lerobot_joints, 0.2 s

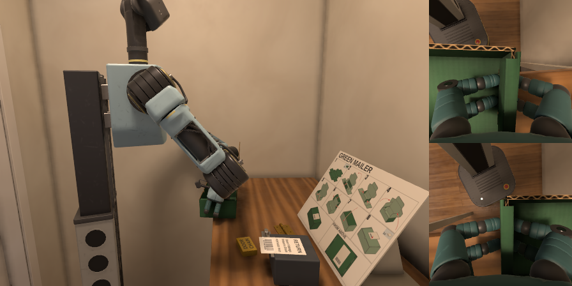R joints 37 19 -81 94 56 -82 6, 284 5 791, -25 11 -96, 42 91 -1, 3, tips 19 -5 106, 19 14 106, -19 15 107, -19 -5 106. L joints 53 38 -91 88 66 -81 -58, 376 201 782, -23 15 -96, 39 92 5, 6, tips 19 15 108, 19 -7 107, -19 -12 106, -19 13 108. Torso joints 781. Base. Camera 19 -887 1260, 30 94 -19, 95 -31 -1
{"right_j1.pos": 37.0, "right_j2.pos": 19.4, "right_j3.pos": -80.6, "right_j4.pos": 94.3, "right_j5.pos": 55.8, "right_j6.pos": -82.5, "right_j7.pos": 6.3, "right_grip.pos": 3, "right_thumb_x.pos": 18.7, "right_thumb_y.pos": -5.1, "right_thumb_z.pos": 105.8, "right_index_x.pos": 18.6, "right_index_y.pos": 14.1, "right_index_z.pos": 105.6, "right_middle_x.pos": -18.6, "right_middle_y.pos": 14.8, "right_middle_z.pos": 107.3, "right_ring_x.pos": -18.6, "right_ring_y.pos": -4.9, "right_ring_z.pos": 105.8, "left_j1.pos": 52.8, "left_j2.pos": 38.3, "left_j3.pos": -90.6, "left_j4.pos": 88.4, "left_j5.pos": 66.0, "left_j6.pos": -81.3, "left_j7.pos": -58.0, "left_grip.pos": 5, "left_thumb_x.pos": 18.6, "left_thumb_y.pos": 14.5, "left_thumb_z.pos": 107.9, "left_index_x.pos": 18.6, "left_index_y.pos": -7.4, "left_index_z.pos": 107.0, "left_middle_x.pos": -18.6, "left_middle_y.pos": -11.6, "left_middle_z.pos": 106.5, "left_ring_x.pos": -18.6, "left_ring_y.pos": 13.4, "left_ring_z.pos": 107.8, "t1.pos": 780.5, "forward.pos": 0.0, "left.pos": 0.0, "turn_left.pos": 0.0}

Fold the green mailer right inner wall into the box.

{"right_j1.pos": 36.6, "right_j2.pos": 18.5, "right_j3.pos": -81.1, "right_j4.pos": 92.0, "right_j5.pos": 55.1, "right_j6.pos": -81.1, "right_j7.pos": 5.1, "right_grip.pos": 0, "right_thumb_x.pos": 18.7, "right_thumb_y.pos": -2.6, "right_thumb_z.pos": 104.8, "right_index_x.pos": 18.6, "right_index_y.pos": 8.6, "right_index_z.pos": 103.1, "right_middle_x.pos": -18.6, "right_middle_y.pos": 17.4, "right_middle_z.pos": 108.3, "right_ring_x.pos": -18.6, "right_ring_y.pos": 0.0, "right_ring_z.pos": 102.3, "left_j1.pos": 52.7, "left_j2.pos": 37.7, "left_j3.pos": -90.8, "left_j4.pos": 87.8, "left_j5.pos": 66.1, "left_j6.pos": -81.4, "left_j7.pos": -58.2, "left_grip.pos": 0, "left_thumb_x.pos": 18.6, "left_thumb_y.pos": 12.4, "left_thumb_z.pos": 106.7, "left_index_x.pos": 18.6, "left_index_y.pos": -5.0, "left_index_z.pos": 106.0, "left_middle_x.pos": -18.6, "left_middle_y.pos": -11.7, "left_middle_z.pos": 106.4, "left_ring_x.pos": -18.6, "left_ring_y.pos": 12.2, "left_ring_z.pos": 107.0, "t1.pos": 780.4, "forward.pos": -0.1, "left.pos": 0.0, "turn_left.pos": 0.0}
